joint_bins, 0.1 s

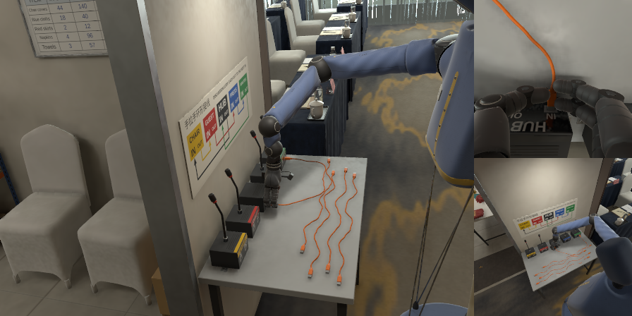R joints 80 30 -102 94 -70 -13 68, 777 -110 31, 7 4 -100, 10 99 5, 5, tips 0 -16 159, 15 9 161, -15 13 160. Torso joints 828. Base. Camera 531 1491 1085, 21 -87 -45, -98 -18 -10

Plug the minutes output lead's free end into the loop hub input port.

128 128 128 127 128 128 128 0 128 128 128 128 128 128 128 128 128 128 128 128 128
